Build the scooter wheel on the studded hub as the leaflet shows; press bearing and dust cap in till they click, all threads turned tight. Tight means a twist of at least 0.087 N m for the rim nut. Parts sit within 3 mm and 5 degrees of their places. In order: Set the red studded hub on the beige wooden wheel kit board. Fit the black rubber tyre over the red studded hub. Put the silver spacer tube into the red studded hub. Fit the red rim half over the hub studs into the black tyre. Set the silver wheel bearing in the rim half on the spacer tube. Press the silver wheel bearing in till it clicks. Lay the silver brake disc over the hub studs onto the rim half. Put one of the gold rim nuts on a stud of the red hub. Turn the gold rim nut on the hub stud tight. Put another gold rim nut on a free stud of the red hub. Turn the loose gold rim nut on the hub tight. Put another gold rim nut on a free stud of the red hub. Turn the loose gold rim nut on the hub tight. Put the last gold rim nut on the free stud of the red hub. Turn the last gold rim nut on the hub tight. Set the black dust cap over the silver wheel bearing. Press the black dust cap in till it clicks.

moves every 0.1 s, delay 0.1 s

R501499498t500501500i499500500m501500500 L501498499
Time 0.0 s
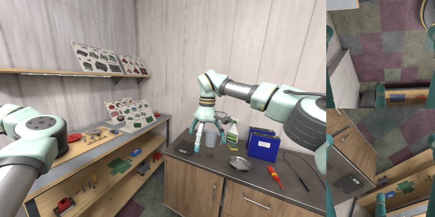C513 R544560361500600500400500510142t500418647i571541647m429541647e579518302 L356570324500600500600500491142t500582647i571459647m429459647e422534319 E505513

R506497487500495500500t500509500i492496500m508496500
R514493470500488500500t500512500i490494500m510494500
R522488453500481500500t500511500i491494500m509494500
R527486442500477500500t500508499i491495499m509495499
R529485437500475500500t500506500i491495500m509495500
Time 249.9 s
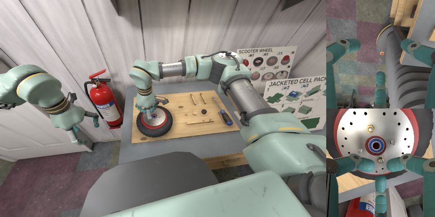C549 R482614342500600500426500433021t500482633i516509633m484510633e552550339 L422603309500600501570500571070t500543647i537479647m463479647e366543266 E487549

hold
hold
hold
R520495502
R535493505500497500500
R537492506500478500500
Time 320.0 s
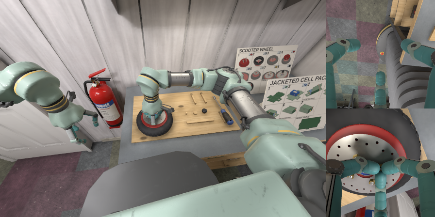C549 R489619336500600500413500451004t500489632i509506632m491505632e559565338 L422601309500600501570500571070t500543647i537479647m463479647e366542266 E487549

hold
hold
hold
hold
R502501499500506499500t500503498i495497497m505497497
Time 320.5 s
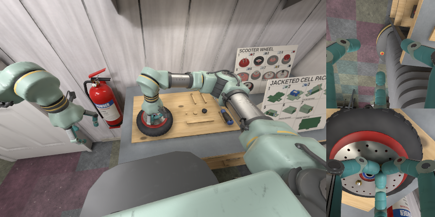C549 R489619336500600500403500478004t500489632i509506632m491505632e559567338 L422601309500600501570500571070t500543647i537479647m463479647e367542266 E487549

R502500499500510499500t500501499i498499499m502499499
R502500499500506499500t500499500i501500500m499500500
R503500499500494500500t500498500i502501500m498501500
R502500499500470500500t500496500i503502500m497502500
R502499499500448500500t500496500i504502500m496502500
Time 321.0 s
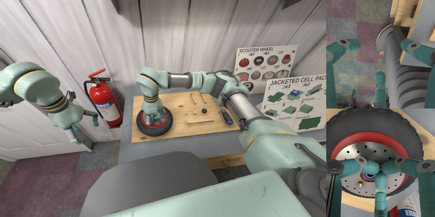C549 R489619336500600500402500481007t500488632i510506632m491506632e559567338 L422601309500600501570500571070t500543647i537479647m463479647e366542266 E487549

R501499499500432500500
R501498499500424500500m497502500
R501498499500421500500
R501498499500419500500t500499501
R502499499500419500500
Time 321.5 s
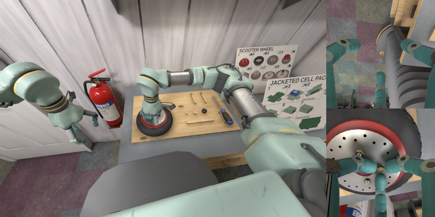C549 R489619336500600500443501418015t500485632i513508632m486508632e559560338 L422601309500600501570500571070t500543647i537479647m463479647e366542266 E487549

R502499499499419500500
R501499499499419500500
R501498500500419500500
R501498499500418500500
R501498499500418500500
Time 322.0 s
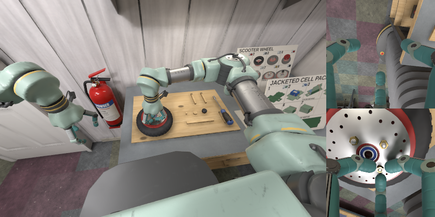C549 R489619335500600500542500409016t500484633i513508632m486508632e559551339 L422601309500600501570500571070t500543647i537479647m463479647e366542266 E487549

R501499499500418500500
R501499499500419500500
R502499499500419500500
R502499499500419500500
R501498499500419500500
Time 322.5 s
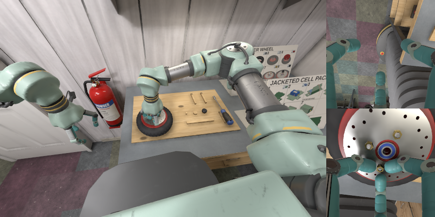C549 R489619335500600500600500491016t500484633i513508632m486508632e557543339 L422601309500600501570500571070t500543647i537479647m463479647e366542266 E487549

R501499499500419500500
R501498499500418500500
R501499499500418500500
R501498500500418500500
R501499499499419500500
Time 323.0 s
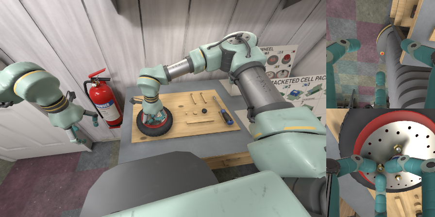C549 R489619335500600501557499582016t500484633i513508632m486508632e556537338 L422601309500600501570500571070t500543647i537479647m463479647e366542266 E487549

R502499500500419500500
R501499499500423500500
R502499499500442500500
R501498499500464500500
hold
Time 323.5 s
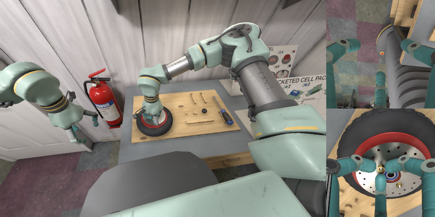C549 R489619336500600500462500592016t500484633i513508632m486508632e554532337 L422601309500600501570500571070t500543647i537479647m463479647e366542266 E487549

hold
hold
hold
hold
R501499499500497500500t500504500i497498501m503498501
R501499499500493500500t500505500i496498501m504498501
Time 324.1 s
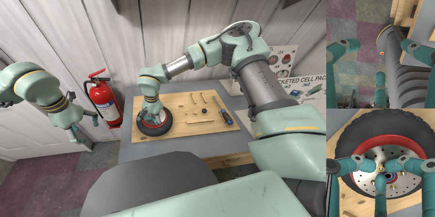C549 R489619336500600500449500586016t500484633i513508632m486508632e554531337 L422601309500600501570500571070t500543647i537479647m463479647e366542266 E487549

R501499499500490500500t500505500i496498500m504497500
R502499499500490500500t500505500i495497500m505497500
R502499499500499500500t500505500i499499500m505497500
R502499499500512500500t500499500m505497500
R502500499500534500500t500503497i494496496m505497496
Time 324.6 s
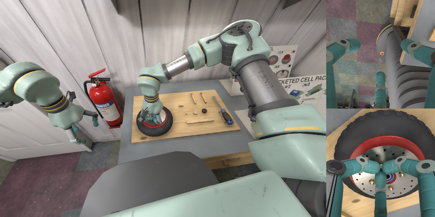C549 R489619336500600500443500582005t500490634i510506634m491505634e554531337 L422601309500600501570500571070t500543647i537479647m463479647e366542266 E487549

R501500499500554500500i493496495m504497495
R501500499500570500500
R501500499500577500500i494497496e505519504
R502500499500580500500i495497496
R502500499501581500500t500504498i495496496
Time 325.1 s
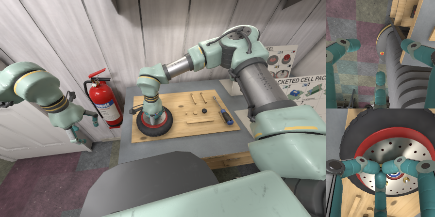C549 R489619336500600500520500598004t500490633i509506633m491505633e555536338 L422602309500600501570500571070t500543647i537479647m463479647e366542266 E487549

R502500499501582500500t500504497i494496495m505497496
R502500499501582500500
R502500499500582500500t500506496i492495494m507497495
R502500499500581501500
R502499500500581501500t500507496i491494493m508496494
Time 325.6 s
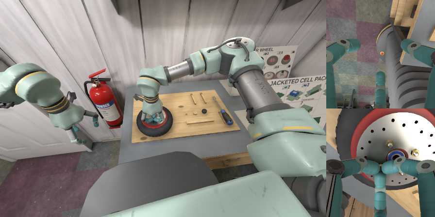C549 R489620335500600500591500541004t500490632i509506633m491505632e557541339 L422602309500600500570500571070t500543647i537479647m463479647e366543266 E487549

R502499500500581500500
R502499500500582500500t500508495i490493492m510495493
R502500500500582500500
R502499500501582500500t500509494i489492490m511494491
R502500500501582500500
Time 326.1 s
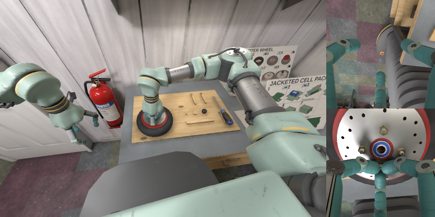C549 R489620336500600500581500442004t500490633i509505633m491504633e558548339 L422602309500600501570500571070t500543647i537479647m463479647e367543266 E487549

R502500500500582500500t500510493i487492489m512494490
R502499500500582500500
R502499499500581500500
R502499499500581500500
R502499499500581500500
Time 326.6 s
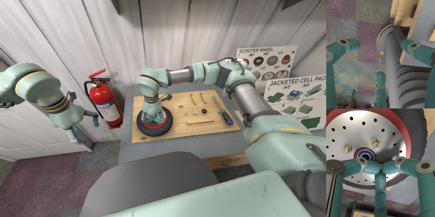C549 R489620336500600500490500401004t500490633i509506633m491505633e559555339 L422602309500600501570500571070t500543647i537479647m463479647e367543266 E487549

R502499499500582500500
R502499499500582500500i487491489m513493490
R502499499500578500500
R502499499500558500500
R502499499500535500500
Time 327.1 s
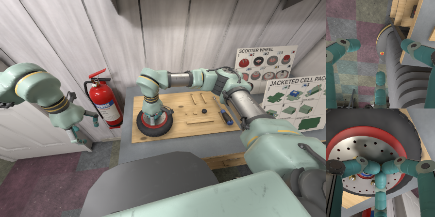C549 R489620336500600500409500458004t500490633i509506633m491505633e559564338 L422602309500600501570500571070t500543647i537479647m463479647e367543266 E487549

R502499499500516500500
hold
hold
hold
R502500499500505500500t500507495i490492492m510495492
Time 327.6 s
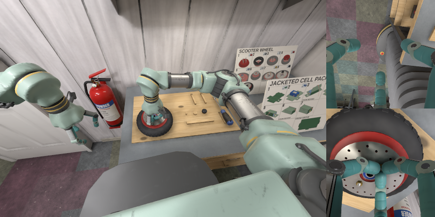C549 R489620336500600500402500479004t500490633i509506633m491505633e559567338 L422602309500600501570500571070t500543647i537479647m463479647e367543266 E487549

R502500499500509500500t500503498i496497497m504498497
R502500499500504500500t500499500i501500500m499500500
R502500499500493500500t500498500i502501500m498501500
R502500499500469500500t500496500i503502500m497502500
R501500499500448500500t500495500i505503500m496502500
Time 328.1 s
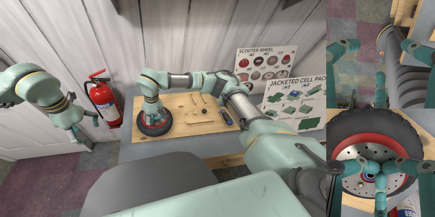C549 R489620336501600500402501481006t500489633i510506633m490506632e559567338 L422602309500600501570500571070t500543647i537479647m463479647e366543266 E487549

R501499499500431501500t500496500i504502500m495503500
R500498499500423501500m497501500
R501498499500420501500i501500500m499501500
R501498499500419500500
R501499499500419500500
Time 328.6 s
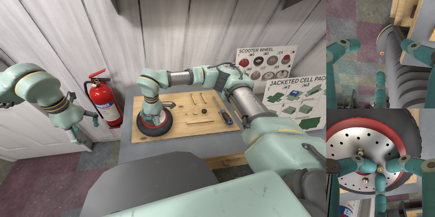C549 R489620336500600500461500408016t500484633i514509633m486508632e559558339 L422602309500600501570500571070t500543647i537479647m463479647e366543266 E487549

R501499499500419500500
R501499499500419500500
R501498499500419500500
R501498499500419500500
R501499499500419500500e498485500
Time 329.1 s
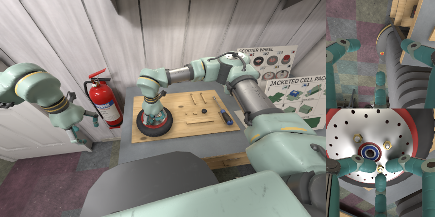C549 R489620335500600500552500414016t500484633i514509633m486508632e559551339 L422602309500600500570500571070t500543647i537479647m463479647e366543266 E487549

R502499499500419500500
R501499499500418500500
R502499499500418500500
R501499499500418500500
R501498499500419500500
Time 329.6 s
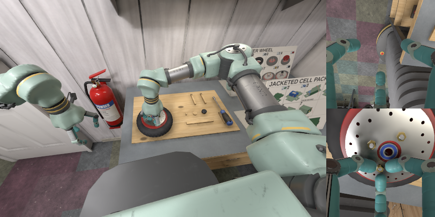C549 R489621335500600500599500513016t500484633i514509633m486508632e557544339 L422603309500600500570500571070t500543647i537479647m463479647e366543266 E487549

R501499499500419500500
R501499499500419500500
R501499499499419500500
R501498500500419500500
R502498500500418500500
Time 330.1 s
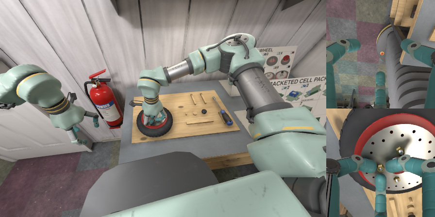C549 R489621335500600500539500592016t500484633i514509633m486508632e555537338 L422603309500600500570500571070t500543647i537479647m463479647e366543266 E487549

R502498499500418500500
R501499499500422500500
R501499499500442500500
R501499499500465500500
hold
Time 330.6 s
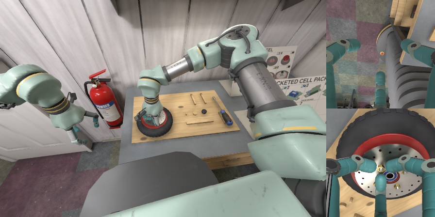C549 R489621335500600500457500590016t500484633i514509633m486508632e554533337 L422603309500600501570500571070t500543647i537479647m463479647e366543266 E487549

hold
hold
hold
R501499499500496500500t500504500i496497500m503498500
R501499499500492500500t500505500m504497500
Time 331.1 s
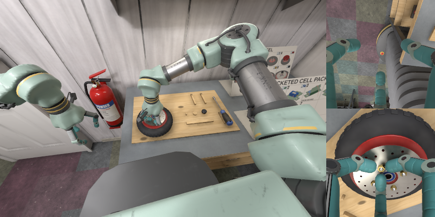C549 R489621335500600500449500586016t500485633i514508633m486508632e553533337 L422603309500600501570500571070t500543647i537479647m463479647e366543266 E487549

R501499499500489500500t500505500i495497500m504497500
R501499499500491500500t500505500i495497500m504497500
R501499499500499500500t500505500i499500499m504498500
R502499499500512500500t500499500i500500499m502499500
R501500500500534500500t500503497i494496495m505497496
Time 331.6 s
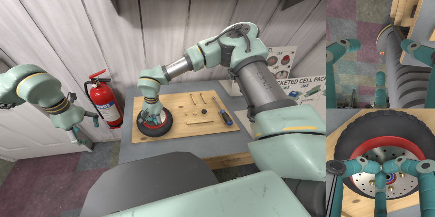C549 R489621336500600500443500582005t500490634i510506633m491506634e553532337 L422603309500600501570500571070t500543647i537479647m463479647e366543266 E487549

R501500500500554500500i494496496
R501500499500569500500
R502499499500577500500t500504498i494497497
R502499499500581500500
R502500499500582500500
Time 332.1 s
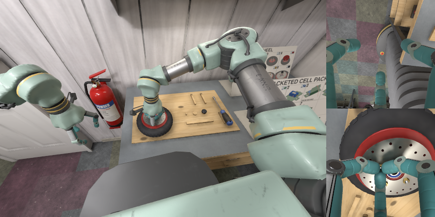C549 R489621336500600500510500600004t500490633i509505633m491505633e554535338 L422603309500600501570500571070t500543647i537479647m463479647e366543266 E487549

R502500499501582500500t500505497i494496496m506497496
R502500499501581500500
R502500499501581500500t500506496i493495495m507497495
R502500499500581500500i492495494m508496494
R502500499500582500500
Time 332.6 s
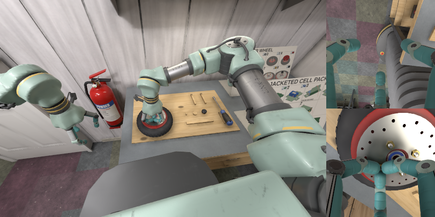C549 R489621336500600500595500532004t500490633i509505633m491505632e556542339 L422603309500600501570500571070t500543647i537479647m463479647e366543266 E487549

R502500499500582500500t500508495i491494493m509496493
R502500499500582500500i490494493m510495493
R502500499501582500500t500509494i489493492m511495492
R502500499501582500500
R502500499501582500500t500510493i488492491m512494490
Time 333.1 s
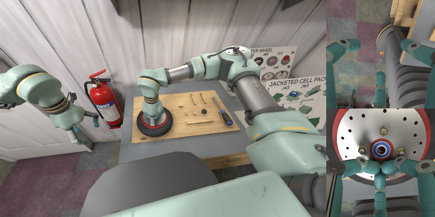C549 R489621336500600500574500433004t500490633i509505633m491505633e558548339 L422603309500600501570500571070t500543647i537479647m463479647e366543266 E487549

R502500499500581500500
R502500499500581501500t500511492i487491490m514493489
R502500499500581500500e503527499
R502500499500582500500
R502500499500582500500
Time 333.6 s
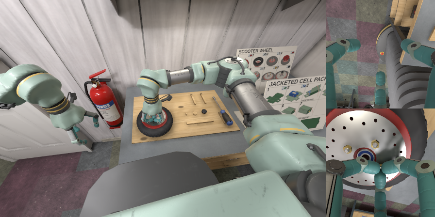C549 R489621336500600500490500400004t500490633i509505633m491505633e559555339 L422603309500600501570500571070t500543647i537479647m463479647e366543266 E487549

R502500499500582500500
R502500499500582500500
R502500499500578500500
R502500499500558500500
R502500499500535500500
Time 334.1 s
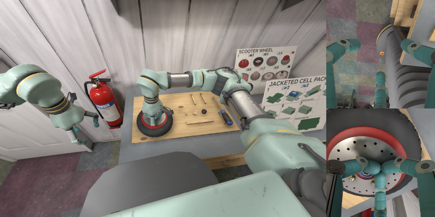C549 R489621336500600500409500458004t500490633i509506633m491505633e559564338 L422603309500600501570500571070t500543647i537479647m463479647e366543266 E487549

hold
hold
hold
hold
R502500499500505500500t500508494i490493492m511495491
